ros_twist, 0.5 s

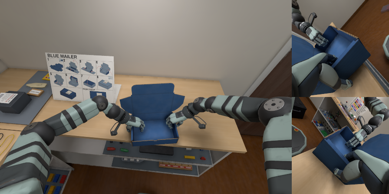R 509 -106 852, -1 2 -100, -14 99 2, 6, tips 13 32 101, 17 49 103, 3 51 103, -11 56 102. L 473 103 836, 0 4 -100, -21 98 4, 52, tips 12 -6 104, 17 -73 105, 3 -70 105, -11 -73 102. Base. Head 6 49. Camera 131 7 1511, 66 7 -75, 11 -99 0

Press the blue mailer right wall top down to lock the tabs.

right_twist: {linear: {x: 0.002, y: -0.007, z: 0.013}, angular: {x: 0.00, y: 0.00, z: 0.00}}
right_gripper: {position: 0.000}
right_thumb: {thumb_x: 0.001, thumb_y: 0.010, thumb_z: -0.004}
right_index: {index_x: 0.000, index_y: -0.011, index_z: -0.004}
right_middle: {middle_x: 0.001, middle_y: -0.010, middle_z: -0.002}
right_ring: {ring_x: 0.002, ring_y: -0.014, ring_z: -0.003}
left_twist: {linear: {x: 0.000, y: 0.001, z: 0.000}, angular: {x: 0.00, y: 0.00, z: 0.00}}
left_gripper: {position: 0.056}
left_thumb: {thumb_x: 0.002, thumb_y: 0.002, thumb_z: 0.002}
left_index: {index_x: 0.002, index_y: 0.002, index_z: 0.000}
left_middle: {middle_x: 0.000, middle_y: -0.004, middle_z: 0.000}
left_ring: {ring_x: 0.000, ring_y: 0.000, ring_z: 0.000}
cmd_vel: {linear: {x: 0.000, y: 0.000}, angular: {z: 0.002}}
head: {pan: 0.00, tilt: 0.00}
